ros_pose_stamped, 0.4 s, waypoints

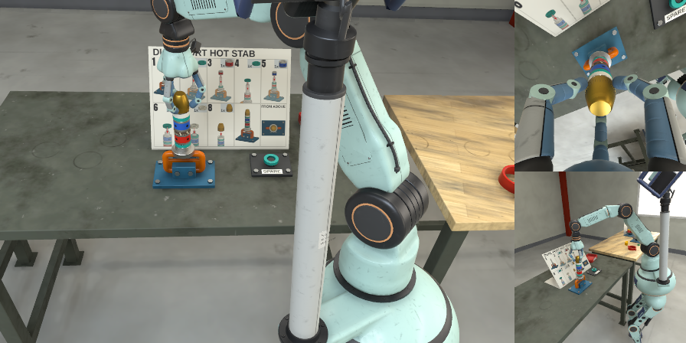R 515 195 241, 0 0 -100, -99 -14 0, 41, tips 0 -29 146, 26 13 146, -23 15 146. Base. Camera -403 527 849, 65 -40 -65, -49 -87 6
pose: {position: {x: 0.5151, y: 0.1947, z: 0.2412}, orientation: {x: 0.756, y: -0.655, z: 0.000, w: 0.002}}
gripper: {position: 0.0406}
thumb: {thumb_x: 0.0000, thumb_y: -0.0287, thumb_z: 0.1462}
index: {index_x: 0.0261, index_y: 0.0132, index_z: 0.1463}
middle: {middle_x: -0.0225, middle_y: 0.0147, middle_z: 0.1460}
base: {forward: 0.0000, left: 0.0000, turn_left: 0.000}

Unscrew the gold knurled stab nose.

pose: {position: {x: 0.5154, y: 0.1943, z: 0.2420}, orientation: {x: 0.555, y: -0.832, z: 0.000, w: 0.001}}
gripper: {position: 0.0456}
thumb: {thumb_x: 0.0000, thumb_y: -0.0308, thumb_z: 0.1461}
index: {index_x: 0.0277, index_y: 0.0144, index_z: 0.1462}
middle: {middle_x: -0.0256, middle_y: 0.0163, middle_z: 0.1458}
base: {forward: 0.0001, left: 0.0000, turn_left: 0.000}
